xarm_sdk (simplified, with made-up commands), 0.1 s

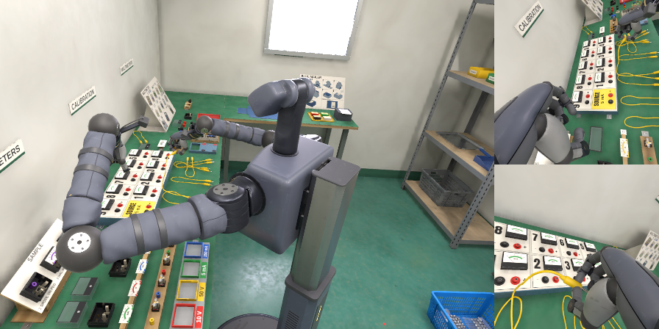R 660 -138 214, 16 9 -98, 98 10 17, 0, tips 17 37 105, 19 56 107, 6 45 63, -10 42 56, -22 42 51. L 474 243 372, -8 -19 -98, -93 38 0, 12, tips 17 -28 107, 18 -66 108, 6 -44 75, -10 -40 66, -22 -39 60. Base. Camera -320 741 902, 48 -73 -49, -80 -59 9
right.set_servo_cartesian([660.1, -138.0, 213.6, 170.4, -4.4, 96.8])
right.set_gripper_position(0)
right.move_thumb(16.9, 37.0, 105.1)
right.move_index(19.2, 56.4, 107.3)
right.move_middle(6.4, 45.1, 63.0)
right.move_ring(-10.4, 42.2, 56.0)
right.move_little(-22.1, 42.1, 50.7)
left.set_servo_cartesian([474.0, 243.4, 372.1, -180.0, -12.0, -112.3])
left.set_gripper_position(104)
left.move_thumb(17.4, -28.1, 106.8)
left.move_index(17.8, -65.6, 107.7)
left.move_middle(6.2, -43.9, 74.6)
left.move_ring(-10.0, -40.4, 66.2)
left.move_little(-21.7, -39.4, 60.0)
base.move(0.0, 0.0, 0.0)

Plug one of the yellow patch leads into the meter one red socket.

right.set_servo_cartesian([663.4, -137.9, 258.2, 167.1, -5.8, 99.0])
right.move_thumb(20.7, 54.0, 94.3)
right.move_index(22.9, 37.8, 94.1)
right.move_middle(6.4, 44.5, 62.9)
right.move_ring(-10.1, 42.1, 56.4)
right.move_little(-21.6, 41.7, 51.0)
left.set_servo_cartesian([473.7, 243.0, 372.2, -180.0, -11.9, -112.3])
left.set_gripper_position(102)
left.move_thumb(17.3, -27.9, 106.8)
left.move_index(17.8, -65.5, 107.8)
left.move_middle(6.2, -43.9, 74.7)
left.move_ring(-10.1, -40.5, 66.6)
left.move_little(-21.5, -39.4, 60.1)
